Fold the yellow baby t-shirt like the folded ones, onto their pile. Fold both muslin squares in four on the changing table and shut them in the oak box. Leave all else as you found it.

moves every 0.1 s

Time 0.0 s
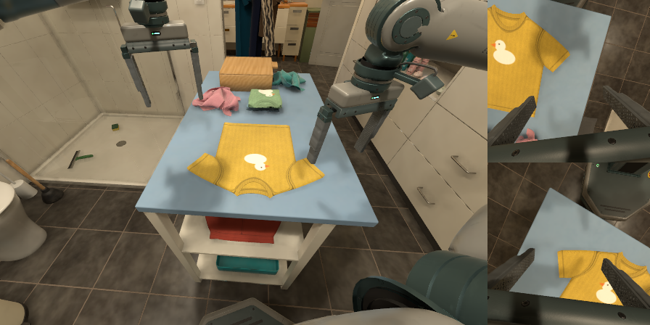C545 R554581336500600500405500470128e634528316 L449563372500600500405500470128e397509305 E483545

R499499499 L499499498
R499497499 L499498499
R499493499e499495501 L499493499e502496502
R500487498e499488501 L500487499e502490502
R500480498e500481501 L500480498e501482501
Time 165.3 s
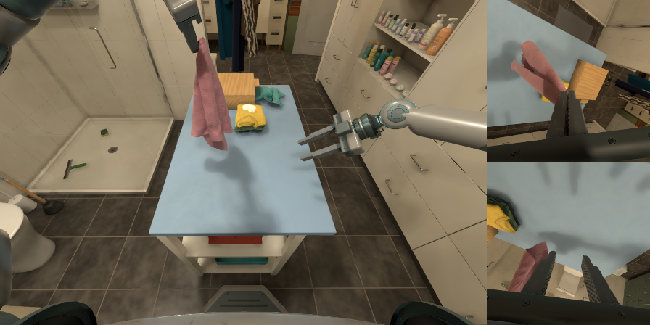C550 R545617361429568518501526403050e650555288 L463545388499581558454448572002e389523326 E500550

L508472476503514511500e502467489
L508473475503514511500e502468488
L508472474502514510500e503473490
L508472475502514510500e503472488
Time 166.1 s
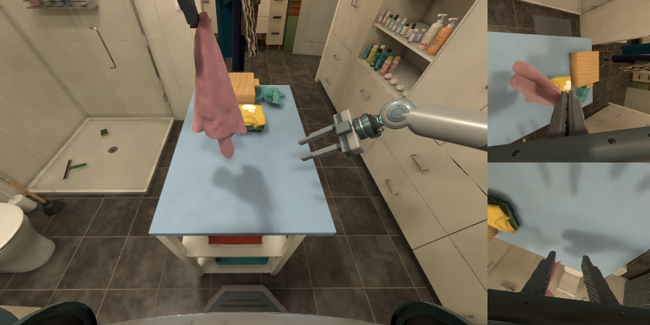C550 R545617361429568518501526403050e650555288 L469528374499577564491437577002e390501317 E500550

L502490490501505504500
hold
hold
hold
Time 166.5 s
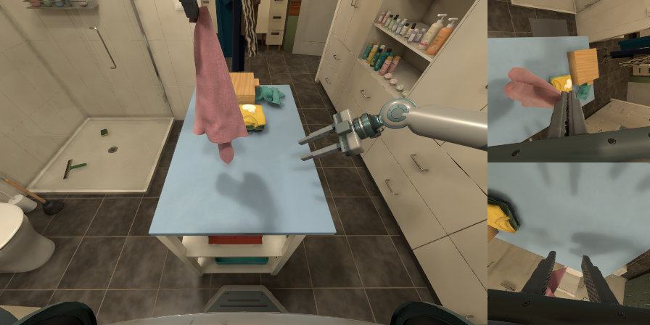C550 R545617361429568518501526403050e650554288 L470525371499577564500436577002e391500316 E500550

hold
hold
L498499498
L497499498
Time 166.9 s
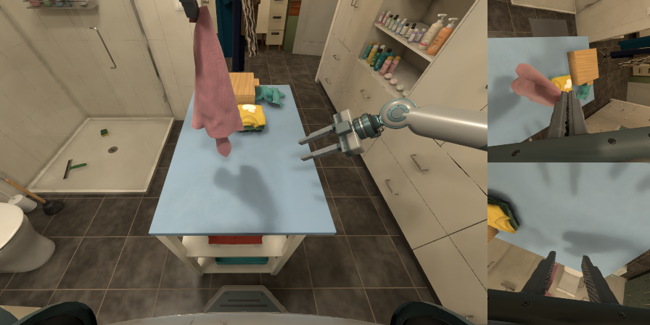C550 R545617361429568518501526403050e650554288 L470525371499576564500436576002e391500316 E500550

hold
hold
hold
hold
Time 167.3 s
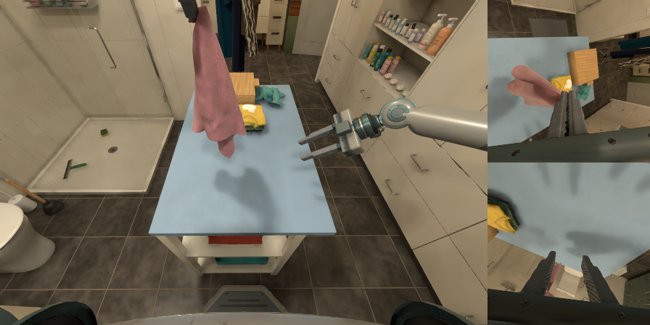C550 R545617361429568518501526403050e650554288 L470525370499577564500436577002e390500316 E500550

hold
hold
hold
hold
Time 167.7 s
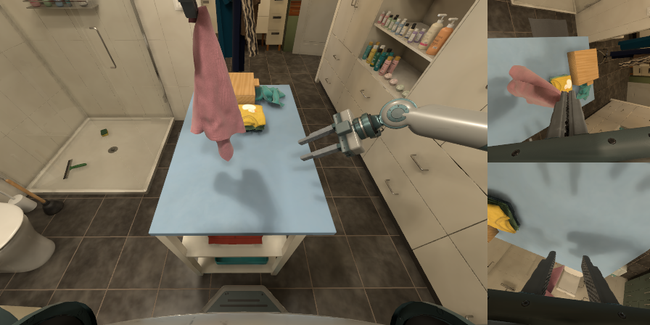C550 R545617361429568518501526403050e650554288 L470525370499577564500436577002e390500316 E500550

hold
hold
hold
hold
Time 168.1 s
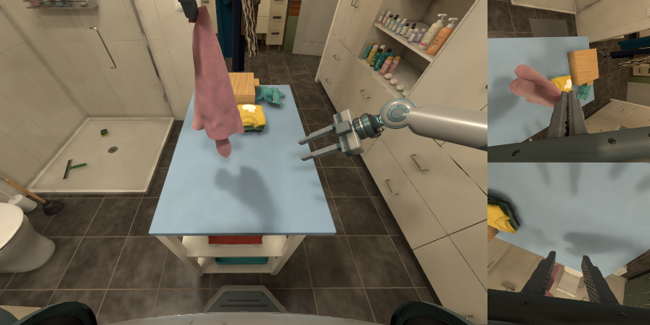C550 R545617361429568518501526403050e650554288 L470525370499577564499436577002e390500316 E500550

hold
hold
hold
hold
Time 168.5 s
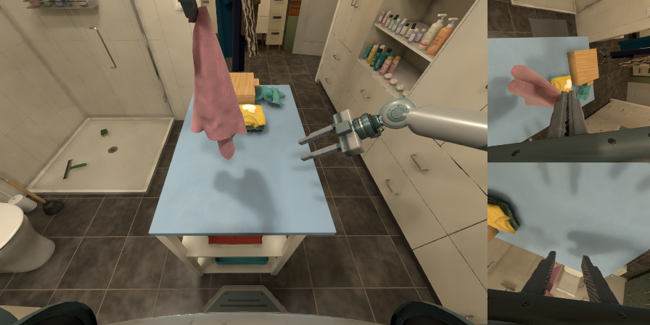C550 R545617361429568518501526403050e650554288 L470525370499577564499436577002e390500316 E500550

hold
hold
hold
hold
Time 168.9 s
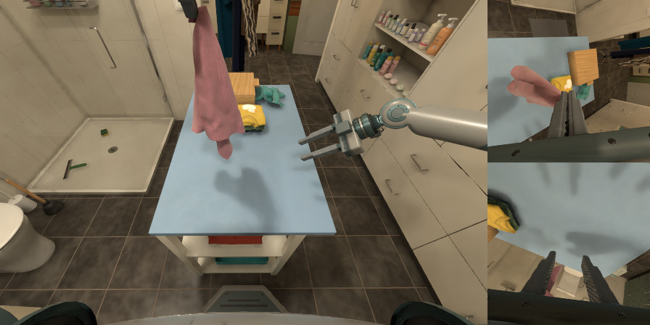C550 R545617361429568518501526403050e650554288 L470525370499577564499436577002e390500316 E500550

hold
hold
hold
hold
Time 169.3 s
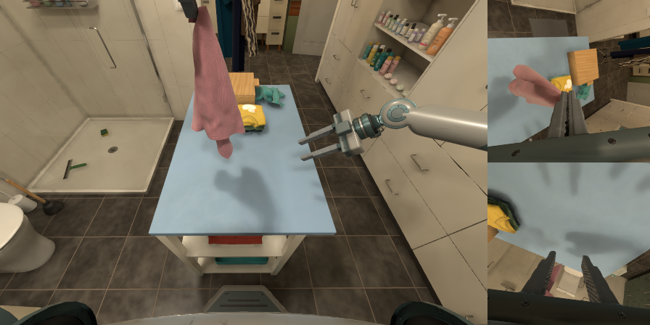C550 R545617361429568518501526403050e650554288 L470525370499577564499436577002e390500316 E500550

hold
hold
hold
hold
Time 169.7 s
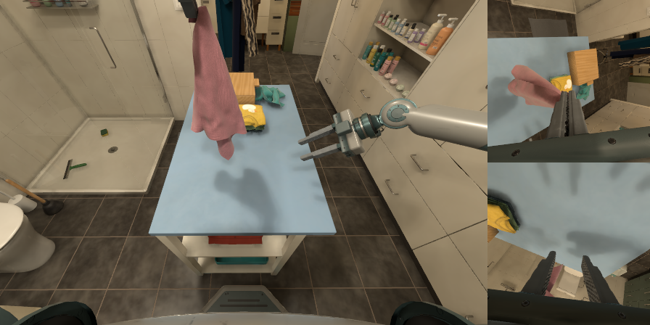C550 R545617361429568518501526403050e650554288 L470525370499577564499436577002e390500316 E500550

hold
hold
hold
hold
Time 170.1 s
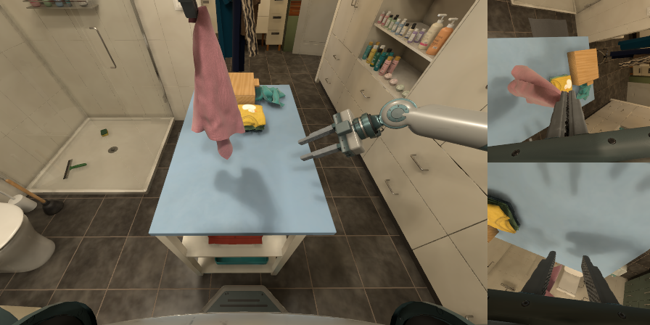C550 R545617361429568518501526403050e650554288 L470525370499577564499436577002e390500316 E500550

hold
hold
R488495504497500506500
R478492509494499512500e490512516
R469489513492498518500e484519524
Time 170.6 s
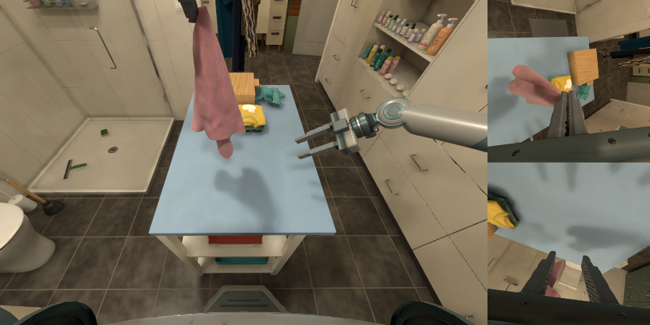C550 R542616363425565516500523403050e649556290 L470525370499576564500436576002e390500316 E500550

R467488514492497519500
R467487514492497520500
R468486514492498520500
R469486514492498520500
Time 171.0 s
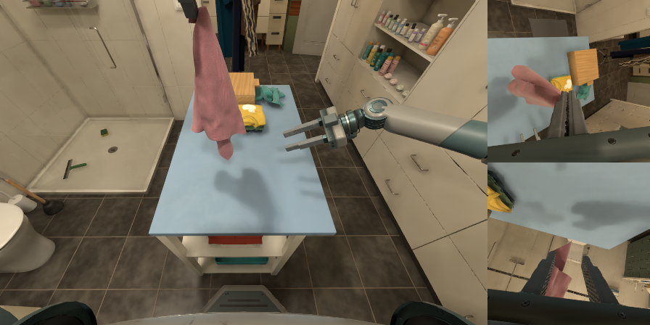C550 R530612368411545506499512401050e643565297 L470525370499577564499436577002e390500316 E500550

R469487514492498520500e476541520
R469486514492498520500e473547519
R470487514492498519500e472548516 L499499499
R479491509494499513500e478535512
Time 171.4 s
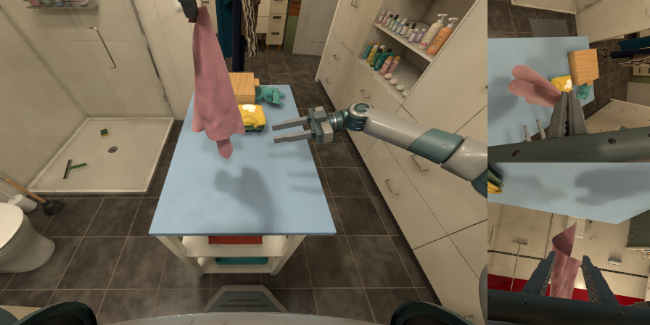C550 R520608373403524500501502400050e635578303 L470525370499577564499436577002e390500316 E500550

R489495504
hold
hold
hold
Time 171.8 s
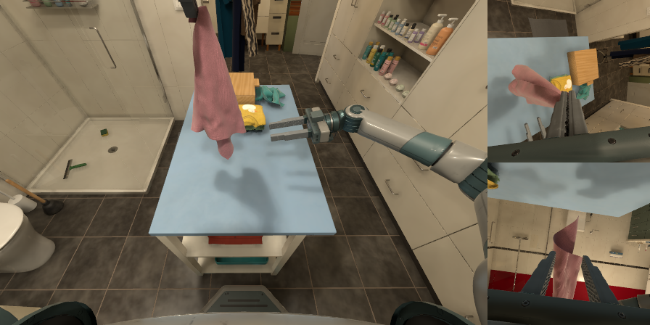C550 R519607374402521500500500400050e632583304 L470525370499576564499436576002e390500316 E500550

hold
hold
hold
hold
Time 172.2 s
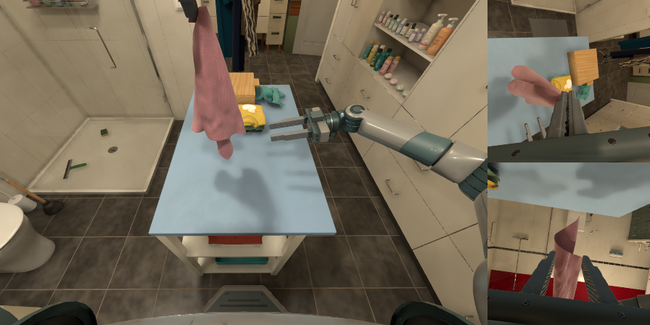C550 R519607374402521500500500400050e633583304 L470525370499577564499436577002e390500316 E500550

hold
hold
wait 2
R498499495500502500500 L499500499499502504500e503493497
R496500492500505499500e506504491 L499501500498504508500e506486494
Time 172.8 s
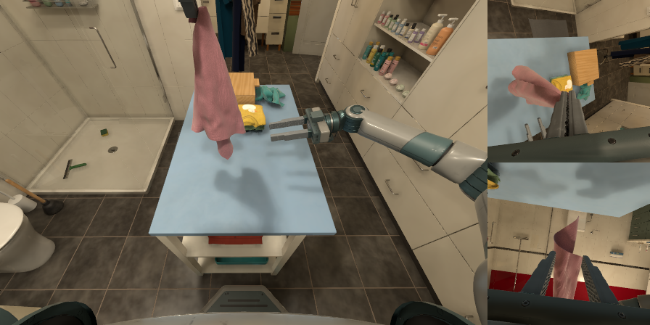C550 R519607374402521500500500400050e633583304 L470525370499577564500436577002e391499316 E500550

R495500488500507499500 L499501500497506511500
R495499487500508499500 L500501499497506512500
R496500488500509499500 L500502499497506512500
R496501488499509499500 L499503501497506512500e513489499
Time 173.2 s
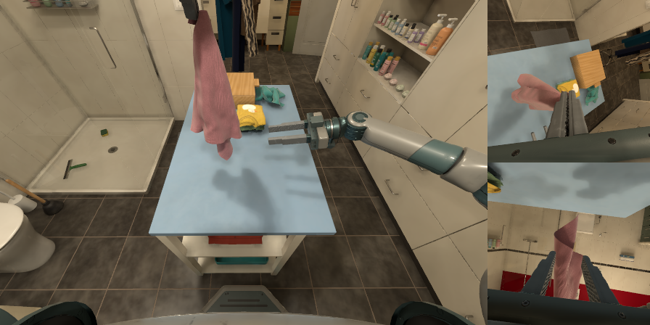C550 R517608370403522510490500401050e637583299 L470526371492579561515440579002e394495315 E500550

R496501488499509499500 L499502501497506512500e512484494
R496500487499508499500 L498501500497506512500
R496500487500508498500 L498500499497506512500
R496499488500508498500 L498501500497507513500e513493501
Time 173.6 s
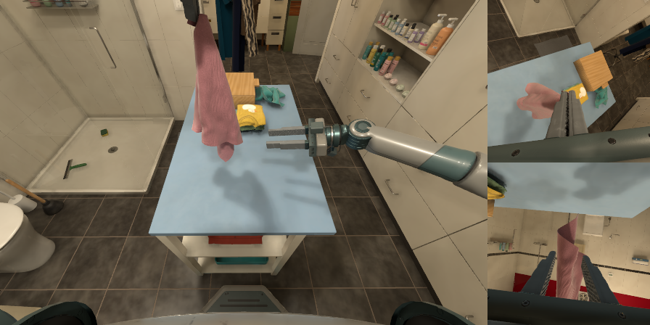C550 R516608366405524520480499402050e641581295 L470526372485579559529447579002e398490313 E500550

R495500488500508499500 L499502501497507513500e514489498
R495500488500508499500 L499502501497506512500e515484494
R495500487500508499500 L499502500497506512500
R496499488500508499500 L499500500498506512500
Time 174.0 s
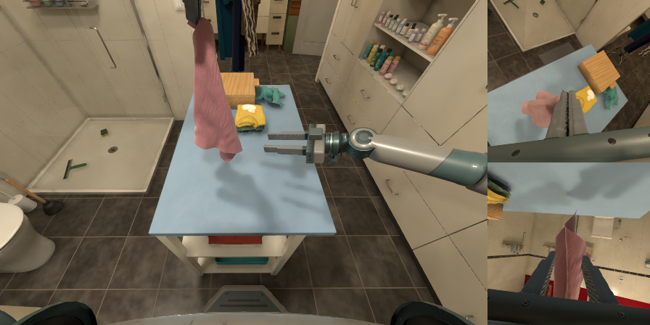C550 R515609362408525529470499405050e644576293 L470528372477579557542455579002e403485312 E500550

R496500488499508499500 L498501500497506512500e515490497
R495500488499508499500 L498501501497506512500e516485494
R494500487499508498500 L498501501497506512500
R496499487500508498500 L499501501497506512500
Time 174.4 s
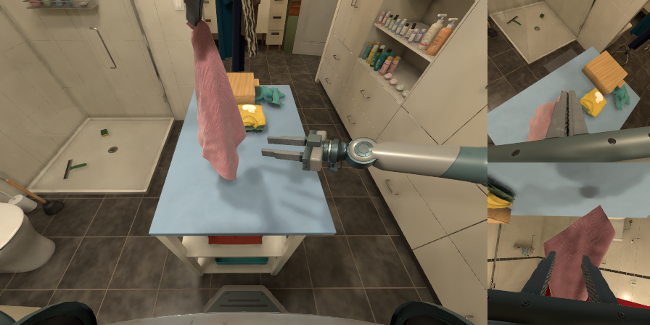C550 R513609358411526537461499408050e645567294 L469528373470577556554465577002e407481310 E500550

R496499487500508499500 L499501501497506512500
R497500487500508499500 L498501501497506512500e515497502
R496500487499508499500 L499501501497507512500e516492497
R496500487499509498500e489473517 L499501501497507512500e518487492
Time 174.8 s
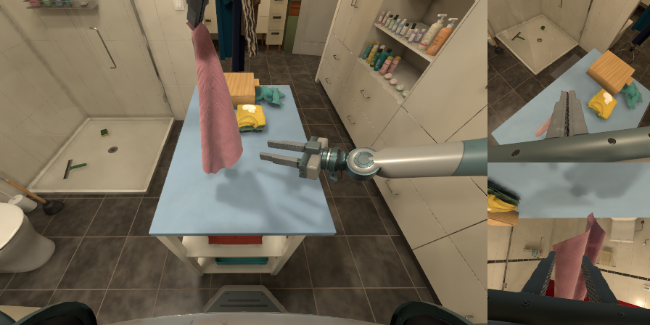C550 R513609354415527546452499412050e643556298 L470529374464575556563476573002e412479310 E500550

R496500487499509498500e488478517 L499500500497506512500e512490493
R496501487500509498500e488484516 L499500500497506512500
R497501488500508498500 L499500501497506512500
R496501488500508498500 L499501502497506513500
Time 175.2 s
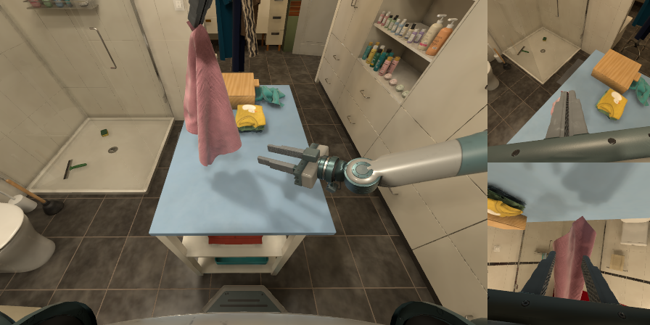C550 R512610351421529554443500418050e639550304 L470530375457571556571488569002e418477309 E500550

R497501488499508499500 L499501502497506513500e517494497
R497500488499508499500 L499500501498506512500e518489491
R498500491 L499499499498504508500
R498499494500503499500
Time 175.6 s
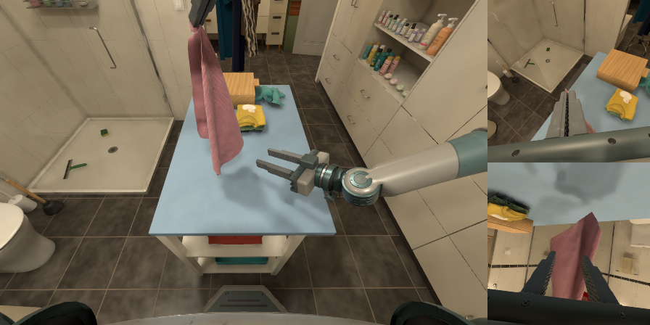C550 R511610347426531560437500423050e636549308 L470530375452567557576500565002e423473307 E500550

hold
hold
hold
hold
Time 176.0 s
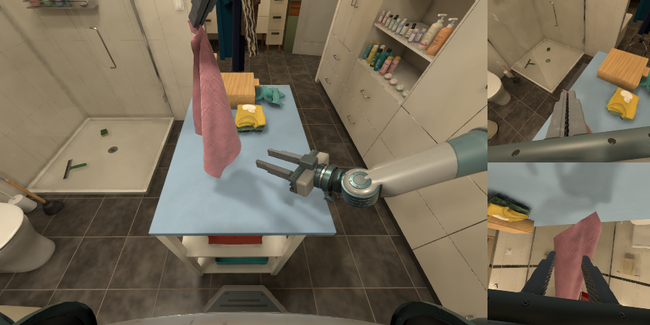C550 R511610347427531561436500423050e635549308 L470530376452567556576500565002e423473306 E500550

hold
hold
hold
L498499499
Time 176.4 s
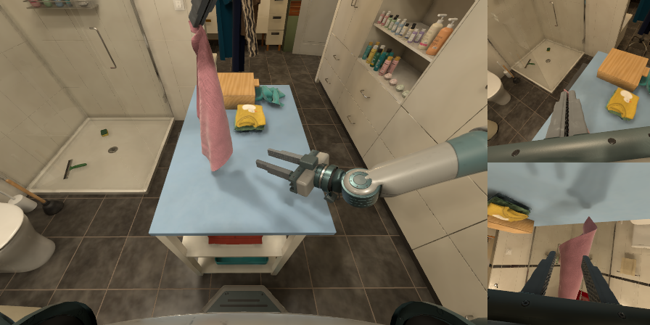C550 R511610347427531561436500423050e635549308 L470530375452567556576500565002e423473306 E500550

hold
hold
hold
hold
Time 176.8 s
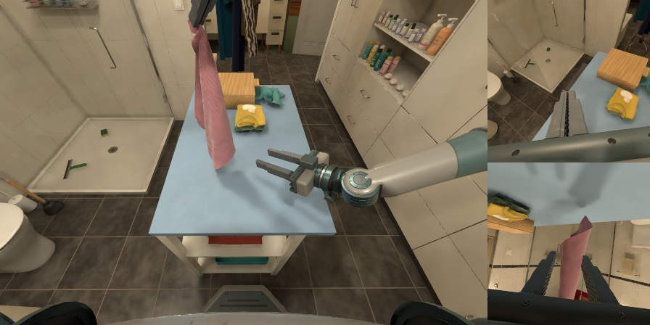C550 R511610347427531561436500423050e635549308 L470530376452567556576500565002e423473306 E500550

hold
hold
hold
hold
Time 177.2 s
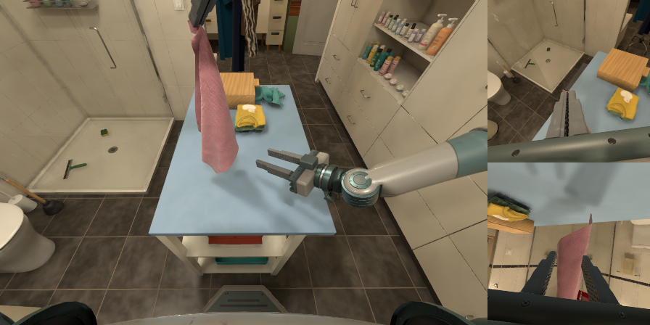C550 R511610347427531561436500423050e635549308 L470530376452567556576500565002e423473306 E500550

hold
hold
hold
hold
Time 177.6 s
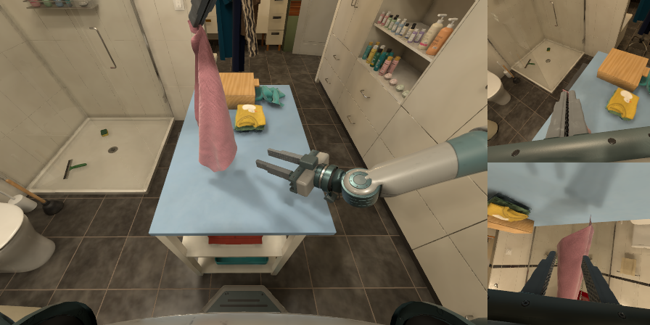C550 R511610347427531561436500423050e635549308 L470530376452567556576500565002e423473306 E500550

hold
hold
hold
hold
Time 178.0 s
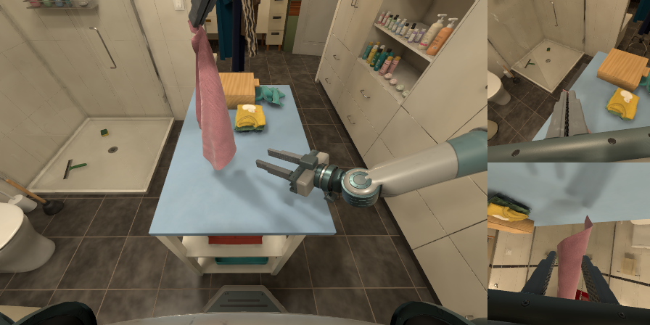C550 R511610347427531561436500423050e635549308 L470530376452567556576500565002e423473306 E500550

hold
hold
hold
hold
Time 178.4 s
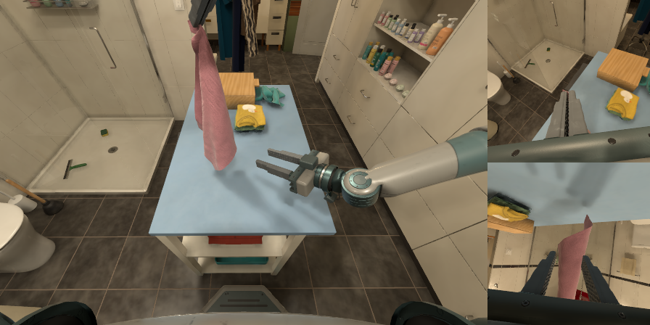C550 R511610347427531561436500423050e635549308 L470530376452567556576500565002e423473306 E500550

hold
hold
hold
hold
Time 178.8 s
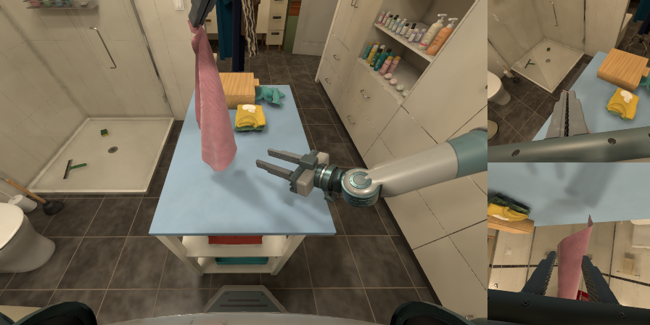C550 R511610347427531561436500423050e635549308 L470530376452567556576500565002e423473306 E500550

hold
hold
hold
hold
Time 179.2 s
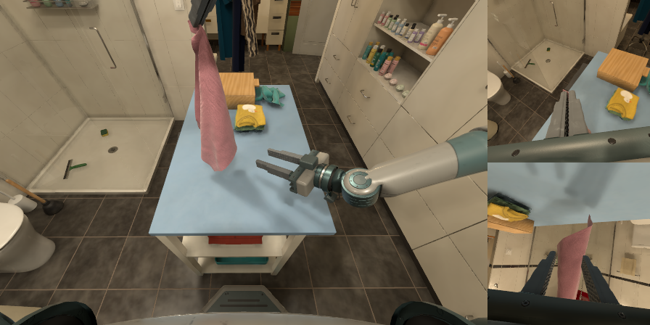C550 R511610347427531561436500423050e635549308 L470530376452567556576500565002e423473306 E500550

hold
hold
hold
hold
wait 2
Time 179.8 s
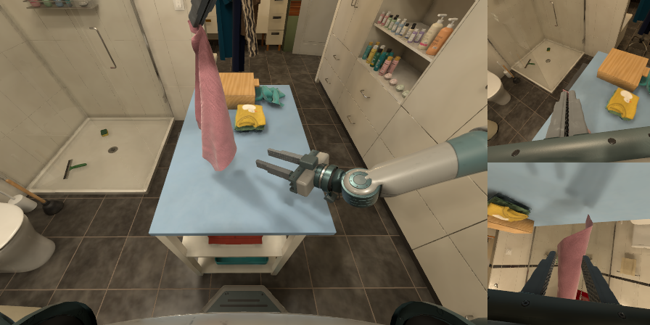C550 R511610347427531561436500423050e635549308 L470530376452567556576500565002e423473306 E500550

hold
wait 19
R498499502501498501500 L500497501500505500500
R498499504501496502500 L502495504500509500500
R499500507502495503500 L503493507500512500500
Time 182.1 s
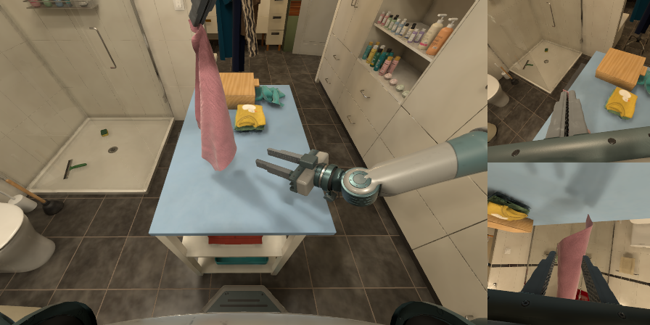C550 R511610348425530559438500422050e636550308 L470529376454567558579500562002e422473306 E500550

R500500507502495503500 L503493507500513500500
R499501507502495503500 L504493507500513500500
R499500507501494504500 L505493507501513500500e486502499
R499500507501494504500 L504493507501513500500e486502499
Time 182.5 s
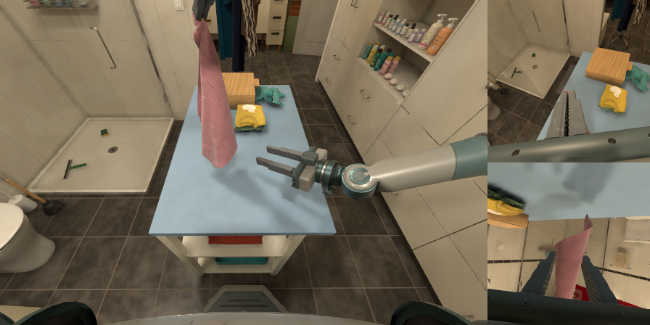C550 R511610351421526555443499418050e639553304 L472527379463567564587500549002e417474306 E500550

R500500507502494504500 L504493507500513500500e485503499
R499500507502495503500 L504493507500514500500e484505500
R499500507502495503503 L504493507500513500500
R498499507502495503500 L504493507500513500500
